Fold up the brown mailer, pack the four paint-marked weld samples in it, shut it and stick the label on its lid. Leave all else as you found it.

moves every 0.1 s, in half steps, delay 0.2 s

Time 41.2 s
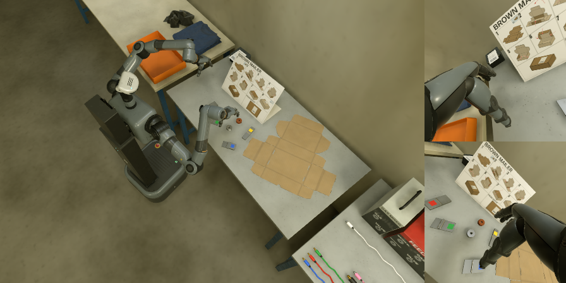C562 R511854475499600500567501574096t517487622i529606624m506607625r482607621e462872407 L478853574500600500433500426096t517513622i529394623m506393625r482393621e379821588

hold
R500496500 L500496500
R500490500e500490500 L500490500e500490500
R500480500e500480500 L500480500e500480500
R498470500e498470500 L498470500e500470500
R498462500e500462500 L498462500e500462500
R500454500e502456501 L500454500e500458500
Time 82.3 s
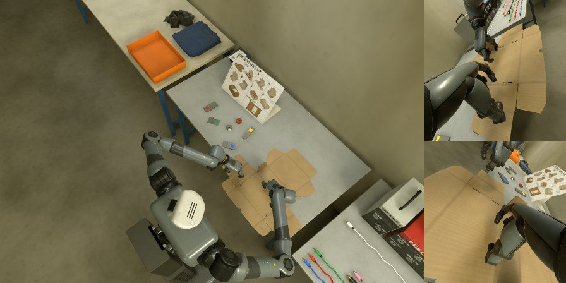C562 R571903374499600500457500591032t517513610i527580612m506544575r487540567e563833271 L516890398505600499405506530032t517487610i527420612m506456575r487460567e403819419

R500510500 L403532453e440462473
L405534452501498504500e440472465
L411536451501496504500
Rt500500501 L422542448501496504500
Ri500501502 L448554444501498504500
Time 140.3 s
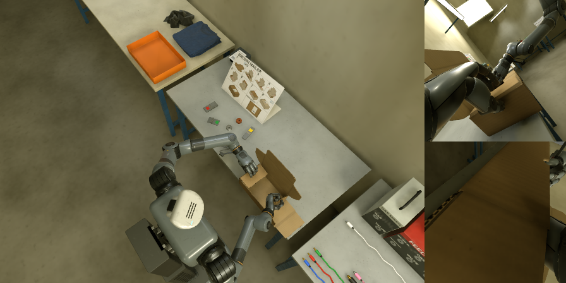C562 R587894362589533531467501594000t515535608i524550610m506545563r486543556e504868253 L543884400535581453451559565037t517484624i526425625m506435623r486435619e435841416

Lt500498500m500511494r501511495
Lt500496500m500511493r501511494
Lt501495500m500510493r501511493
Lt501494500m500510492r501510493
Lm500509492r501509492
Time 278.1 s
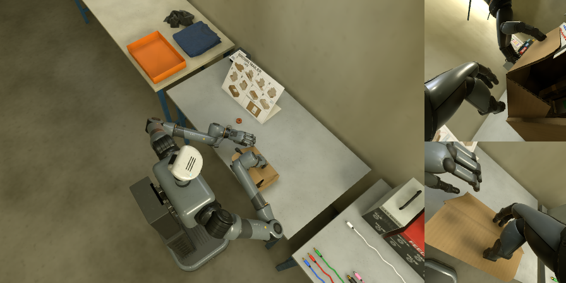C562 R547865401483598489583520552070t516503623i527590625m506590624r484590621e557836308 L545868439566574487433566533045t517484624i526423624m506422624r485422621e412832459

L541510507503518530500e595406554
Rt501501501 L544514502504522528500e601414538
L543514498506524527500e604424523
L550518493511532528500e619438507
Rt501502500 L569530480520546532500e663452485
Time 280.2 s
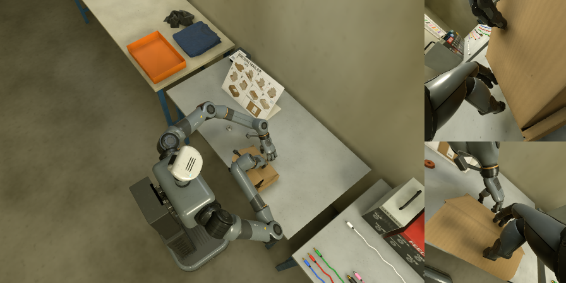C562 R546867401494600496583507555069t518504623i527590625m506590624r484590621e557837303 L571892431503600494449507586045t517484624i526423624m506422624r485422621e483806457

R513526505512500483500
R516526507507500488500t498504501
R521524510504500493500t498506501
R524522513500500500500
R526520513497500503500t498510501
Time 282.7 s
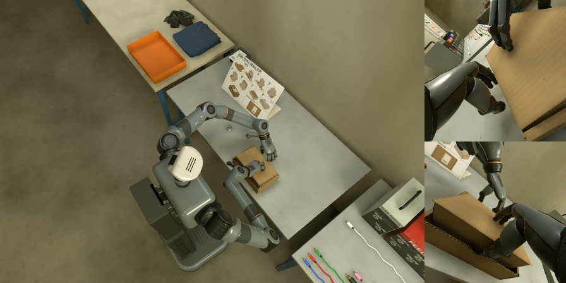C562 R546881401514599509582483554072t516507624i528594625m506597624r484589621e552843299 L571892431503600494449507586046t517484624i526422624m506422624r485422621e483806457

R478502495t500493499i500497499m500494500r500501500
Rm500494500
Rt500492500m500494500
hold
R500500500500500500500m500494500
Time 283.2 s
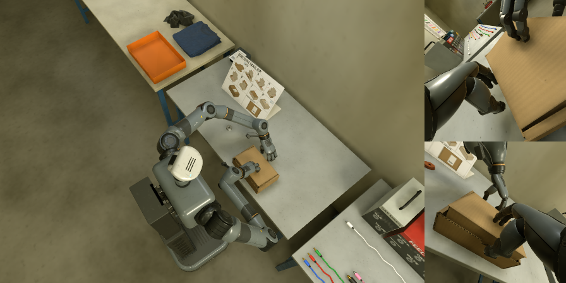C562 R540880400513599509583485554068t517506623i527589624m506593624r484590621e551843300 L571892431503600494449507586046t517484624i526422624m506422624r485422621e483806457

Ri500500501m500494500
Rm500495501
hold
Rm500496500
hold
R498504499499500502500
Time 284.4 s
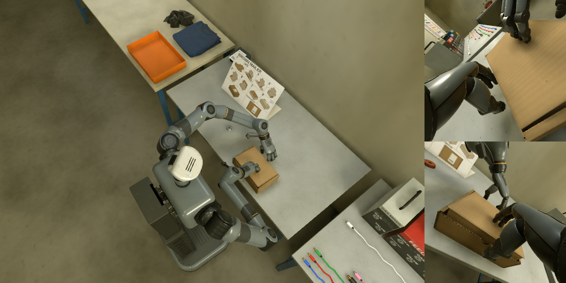C562 R540881400512599507583486554068t517504624i527589625m506588625r484590621e551844300 L571892431503600494449507586046t517484624i526422624m506422624r485422621e483806457

R480504484485500522500
R485504489486500520500
R490510492489500515500m500499500
R495514495494500510500
R498514499
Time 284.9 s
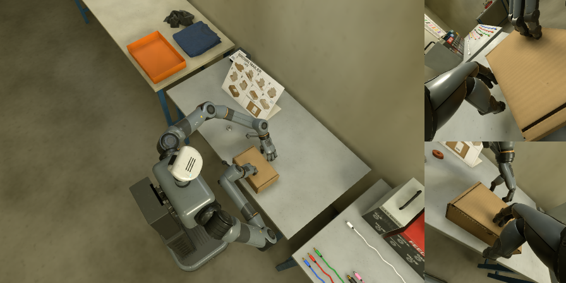C562 R535882396495600496583506555069t517504624i527589625m506589625r484590621e550845300 L571892431503600494449507586046t517484624i526422624m506422624r485422621e483806457

R498510500499500502500m500501500
R498508500
Ri500499500
R500508500
Rm500502500
R501502498499498502500 L500492502
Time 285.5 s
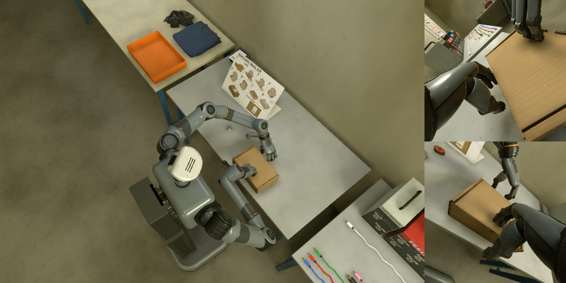C562 R534883396493600496583508555069t517504624i528590625m506588624r484590621e549845300 L571892431503600494449507586046t517484624i526422624m506422624r485422621e483806457

R510476491498492500500e516480488 L497456505500496500500
R526446480500484500500i500498500e526462469 L488418509502490501500
R550446460503470497500e528442426 L457410502505482503500
R569464443503458497500i500500499e521422386 L425426489505474505500
R577474435505452497500i500501500e507402373 L407442491506470507500
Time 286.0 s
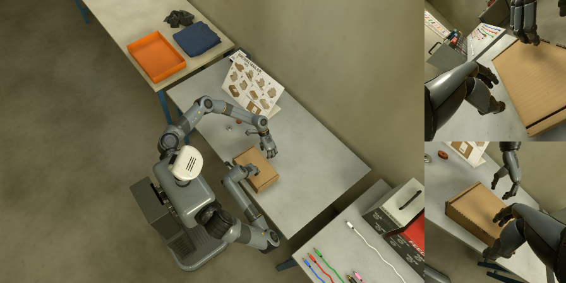C562 R540876391494600496576507565069t517504624i527589625m506590624r484590621e554838291 L567879432503600496443505582046t517484624i526422624m506422624r485422621e477794463

R581474434505452495500e497386382 L400452503505468505500
R581476434505452495500e486376396 L396468520503468503500
R574476440505454497500e479378419 L393476535499468502500
R545484463503472497500e486418456 L393484541499466502500
Re495470489 L393486545499466502500e381474499
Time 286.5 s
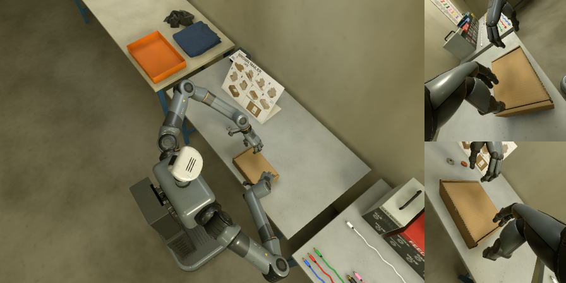C562 R561869374499600499540501591070t517504624i527590625m506590624r484590621e552808262 L541867435501600500421501561046t517484624i526422624m506422624r485422621e451773471

R504500499 L396488547499466502500e369494493
L403490543500468502500e372510487
L438494527500482502500e419510486
L476500512501494504500
hold
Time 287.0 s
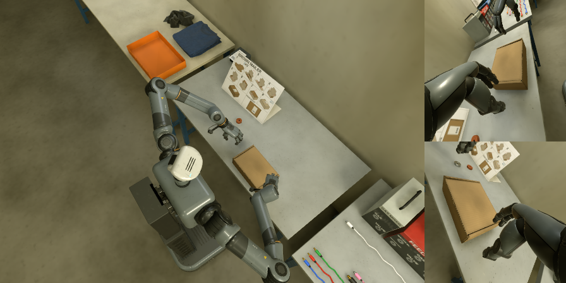C562 R563868373500600500537500593070t517504624i527590625m506590624r484590621e552804261 L515863445502600500407502536046t517484624i526422624m506422624r485422621e419771468

hold
hold
hold
R496498501 L497498503
R497500503
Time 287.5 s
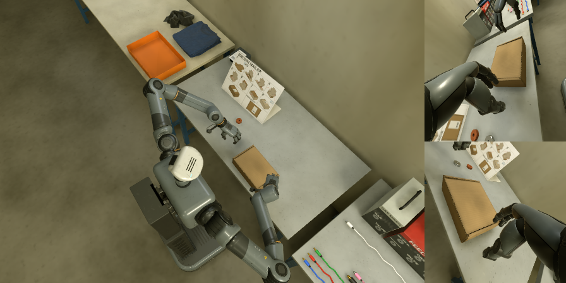C562 R563869373500600500537500593070t517504624i527590625m506590624r484590621e552804261 L515864445500600500407500536046t517484624i526422624m506422624r485422621e420771468

L500500502
hold
hold
L498500500
B500500502
B499500508
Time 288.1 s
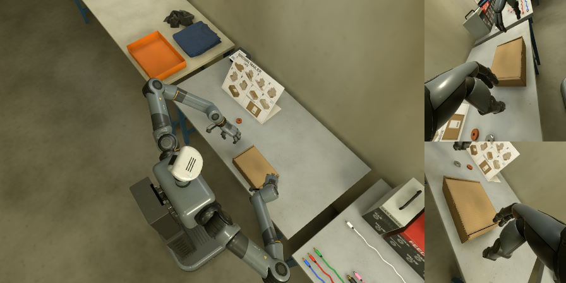C562 R563869373500600500537500593070t517504624i527590625m506590624r484590621e552805261 L515864446500600500407500536046t517484624i526422624m506422624r485422621e419771468

B499500517
B498500527
L496500501 B497500535
B496500543
R498498500 B496500549
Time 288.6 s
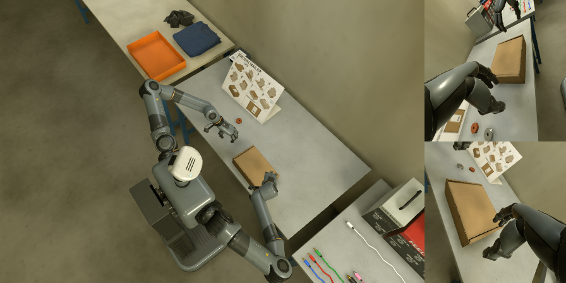C562 R561869379500600500532500595070t517504624i527590625m506590624r484590621e557805268 L509864449500600500405500531046t517484624i526422624m506422624r485422621e410771465

L498500500 B495500555
R499500502 B494500562
R499500502500498500500 B494500569
B494500573
B493499578
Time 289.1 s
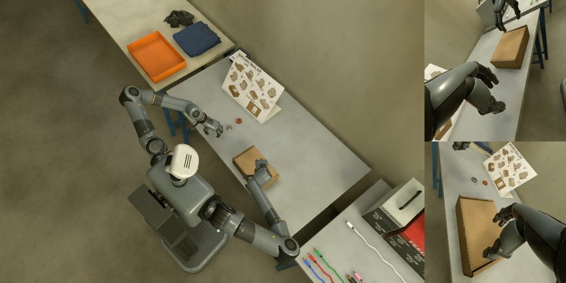C562 R549869399500600500512500599070t517504624i527590625m506590624r484590621e568805291 L484864457500600500401500511046t517484624i526422624m506422624r485422621e382772452

B493499581
B493499583
B493499583
B493499584
B493499584
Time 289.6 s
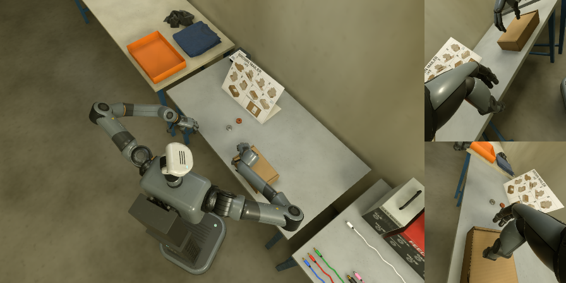C562 R526869423500600499482501598070t517504624i527590625m506590624r484590621e576805326 L446864460500600500402500482046t517484624i526422624m506422624r485422621e350772425

B493499581
B493499578
B493499575
B494499571
B494500565
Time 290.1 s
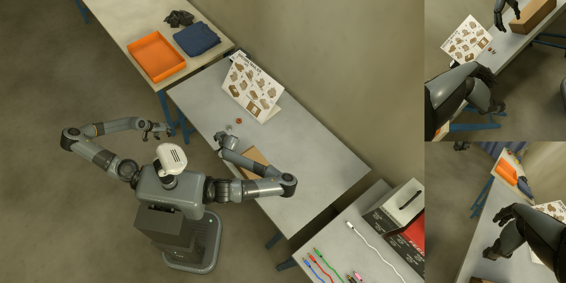C562 R495869440500600499453501588070t517504624i527590625m506590624r484590621e572805362 L409864451500600500412500453046t517484624i526422624m506422624r485422621e328772389

B495500559
R502500500 B496500553
B496500546
R502500500 B496500538
B497500530
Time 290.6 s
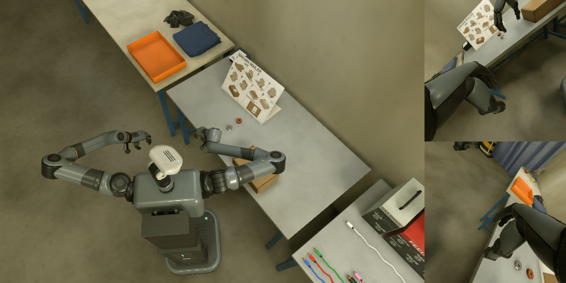C562 R470868446500600500434501575070t517504624i527590625m506590624r484590621e563805386 L383864437500600500425500434046t517484624i526422624m506422624r485422621e319772360

B499500522
L502500501 B499500513
R502502501500502500500 L503500503 B500500505
B505500502
B513500504
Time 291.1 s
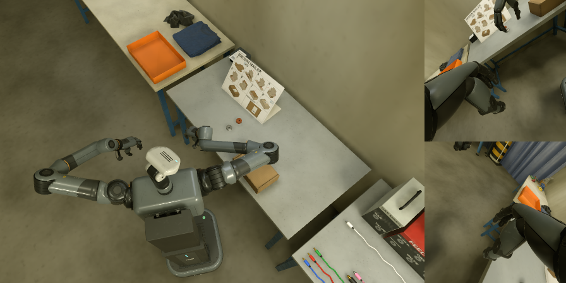C562 R460868446500600500428501569070t517504624i527590625m506590624r484590621e559805394 L374864430500600500431500428046t517484624i526422624m506422624r485422621e317771350

B521500507
B529500511
B536500515
B543501518
B550501520
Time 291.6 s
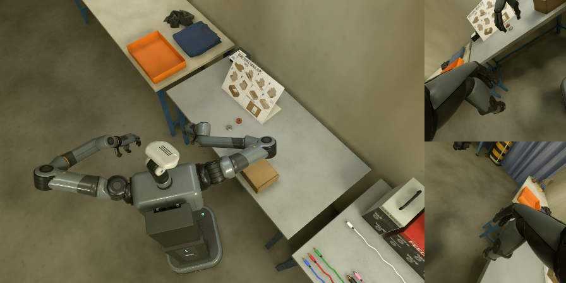C562 R456868457500600500427500568070t517504624i527590625m506590624r484590621e555805409 L370863439500600500432500427046t517484624i526422624m506422624r485422621e314771359

B556501520
B561501521
B565501524
B569502525
B571502526
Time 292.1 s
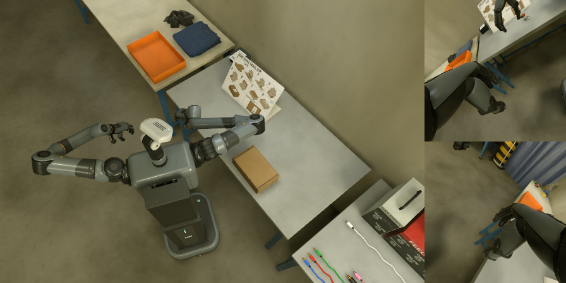C562 R440869486500600500422500563070t517504624i527590625m506590624r484590621e542805447 L356863461500600500438500422046t517484624i526422624m506422624r485422621e306771378

B571502525
B572501524
B570501524
B569502525
L500500498 B566502525
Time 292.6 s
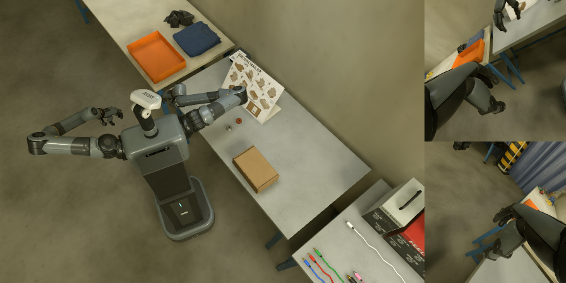C562 R416869522500600500416500555070t517504624i527590625m506590624r484590621e521805493 L335864490500600500446500416046t517484624i526422624m506422624r485422621e293771403

B562501522
B557501518
B551501518
B545501517
L501498498 B538501513
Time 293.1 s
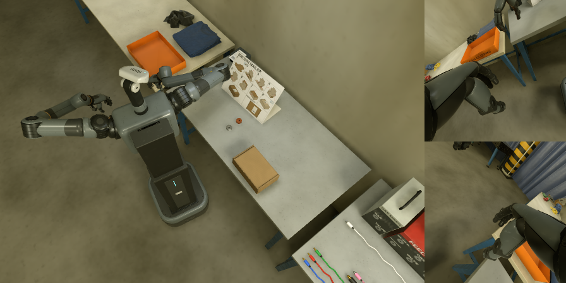C562 R392869552501600500412501548070t517504624i527590625m506590624r484590621e500805531 L314864513500600500453500412046t517484624i526422624m506422624r485422621e280771421

L501498498 B531501510
R501498498 B522500507
B514500504
B507500502
hold
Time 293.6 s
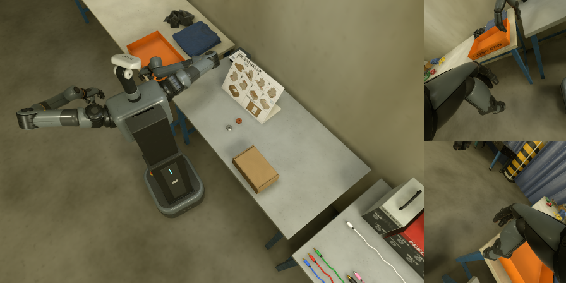C562 R379869567501600500410501544070t517504624i527590625m506590624r484590621e490805548 L303864524500600499457500410046t517484624i526422624m506422624r485422621e274771430

hold
hold
hold
hold
R546500530506520501500t500504500i500495500m500495500r500495500
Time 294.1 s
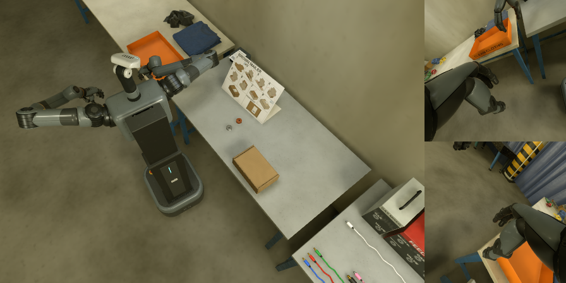C562 R379868567500600500410500543070t517504624i527590625m506590624r484590621e489805548 L303864524500600500457500410046t517484624i526422624m506422624r485422621e274771430

R592498559513538503500t500510500i499489500m500489500r501489500
R610496567517546502500t500511500i499488500m500488500r501488500
R608496567517546502500t500510500i499488500m500488500r501488500
R607498570517546502500t500510500i499488500m500488500r501488500
R605500570517546502500t500509500i499493500m500490500r501493500
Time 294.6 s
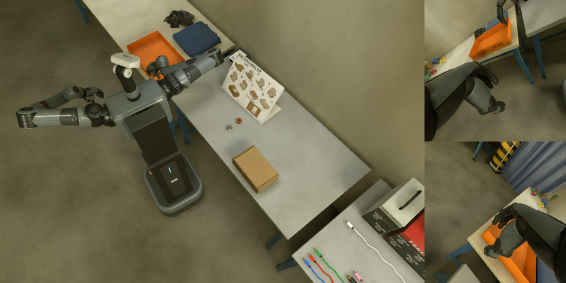C562 R397868579500600509425494566049t517513624i526579625m506579625r485579621e499789537 L303864524500600500457500410046t517484624i526422624m506422624r485422621e274771430

R605498570517546502500t500509500i499494500m500495500r500495500
R608498569517546502500t500501500m500499500r500497500
R608498567517546502500t501511497i499491498m500496499
R609498563515548503500t500503500i500499500m500499500
R609498555515548503500t500510498i500496499m500498499
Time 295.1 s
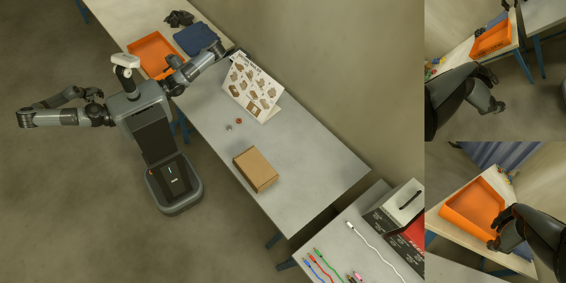C562 R426868599506597524459480589028t517523624i525567625m506569625r486568621e497770532 L303864524500600500457500410046t517484624i526422624m506422624r485422621e274771430

R616498547517548502500t499498501i500503501m500501501
R619498534516546500500
R623498525516546500500
R626500520517548502500
R625500518517548502500i500501500
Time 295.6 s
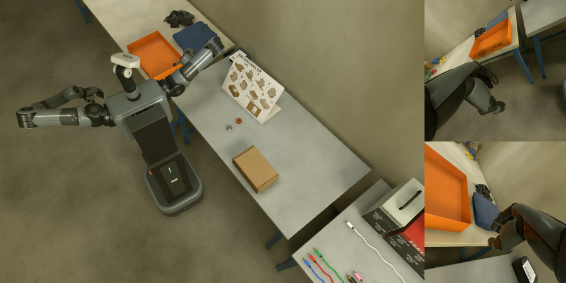C562 R457867612516593533501466594022t517528623i525566625m506567625r486567621e495765530 L303864524500600500457500410046t517484624i526422624m506422624r485422621e274771430

R625500516516546500500
R627500516516546500500
R625500516515548503500
R625498516515548503500
R625498518516548500500
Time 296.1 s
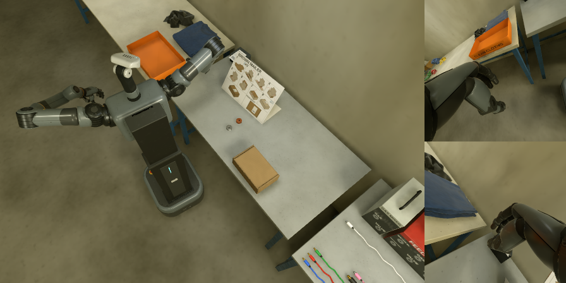C562 R492866617530588537540453578024t516527624i525567625m506567625r486567621e496767530 L303864524500600500457500410046t517484624i526422624m506422624r485422621e274771430

R617500516515544501500
R572500510508528500500
R523500503504510499500
hold
hold
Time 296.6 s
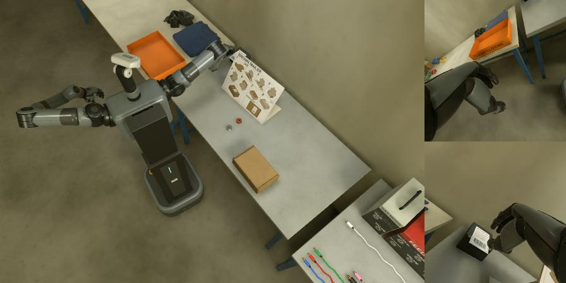C562 R519866621542584535564446554024t516527624i525567625m506567625r486567621e499773531 L303864524500600500457500410046t517484624i526422624m506422624r485422621e274771430

hold
hold
R500502502
R499502504
hold
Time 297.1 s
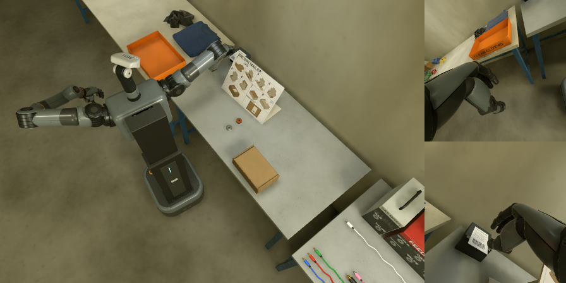C562 R519866620542584535564445554024t516527624i525567625m506567625r486567621e499774531 L303864524500600500457500410046t517484624i526422624m506422624r485422621e274771430

hold
hold
R503546497516500482500
R505590495531498464500
R507606494534498461500
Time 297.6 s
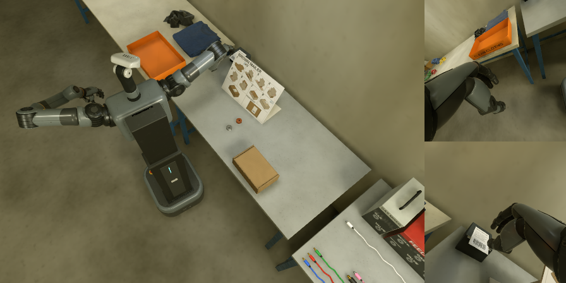C562 R519866621544582536563443553024t516527624i525567625m506567625r486567621e500780532 L303864524500600500457500410046t517484624i526422624m506422624r485422621e274771430

R511586502529500467500e488652509
R512564507521500475500
R514538515515498484500
R523518517506498492500
R528506522
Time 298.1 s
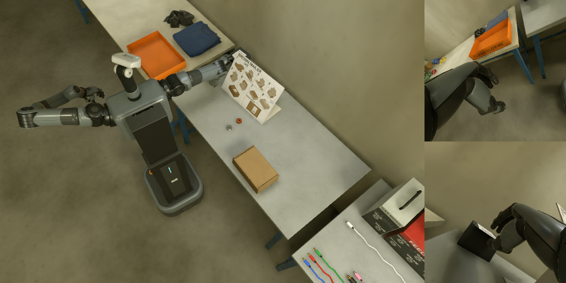C562 R523887623564555554542417536024t516527624i525567625m506567625r486567621e499815534 L303864524500600500457500410046t517484624i526422624m506422624r485422621e274772430

R533502525500500500500
R528502524
R516500515
R505498505
hold
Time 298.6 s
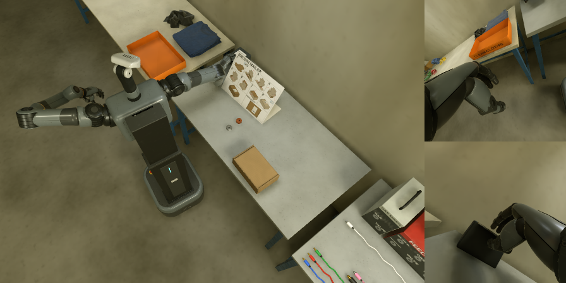C562 R530889629565553555540415535024t516527624i525567625m506567625r486567621e496819535 L303864524500600500457500410046t517484624i526422624m506422624r485422621e274772430

hold
hold
hold
hold
R501498498
hold
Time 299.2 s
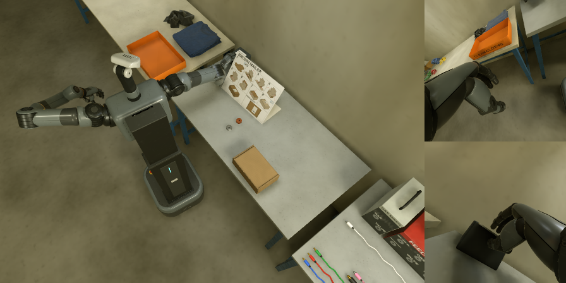C562 R530889629564553555540415535024t516527624i525567625m506567625r486567621e497819535 L303864524500600500457500410046t517484624i526422624m506422624r485422621e274772430

hold
hold
Rt500505500i499495500m500494500r500495500
hold
Rt500505500i499494500m500494500r500495500
Rt500505500i499494500m500494500r500495500
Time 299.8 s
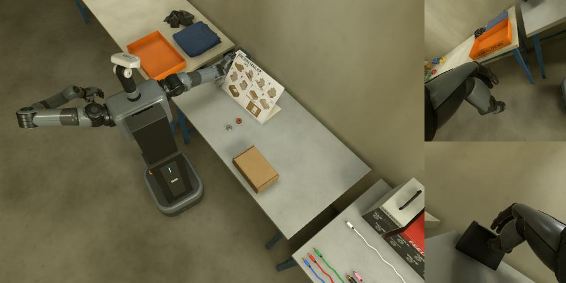C562 R530889629564553555540415535017t516530624i525564625m506563625r486564621e497819535 L303864524500600500457500410046t517484624i526422624m506422624r485422621e274772430

Rt500504500i499494500m500494500r500495500
Rt500504500i499494500m500499499r500495500
Rt500505500i500500499r500495500
Rt500505500r500495500
Rt500505500r500495500
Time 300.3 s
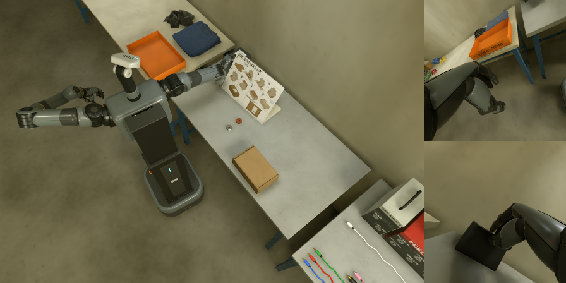C562 R530888629564553555540415535006t516536624i524558626m506559625r487557621e497819535 L303864524500600500457500410046t517484624i526422624m506422624r485422621e274772430

Rt501505498i499492498m500497499r500498499
R500502502r500496498
Rt501506497r500495498
Ri499494499r500497499
Rt501507498r500497499
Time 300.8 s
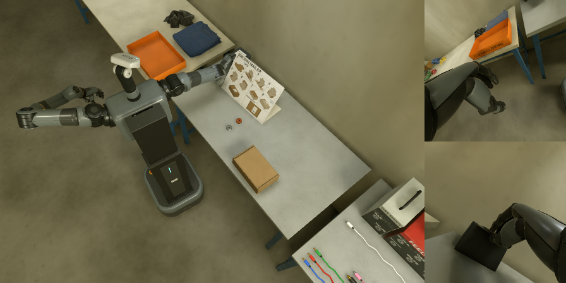C562 R530888629565553555540415534001t517540623i524557624m506558624r487555621e497819535 L303864524500600500457500410046t517484624i526422624m506422624r485422621e274772430

Rt501507498i499493498m500498499
Rt501508497i499492497r500496498
Rt501509497m500497499
hold
R503500503t501510496i499491496
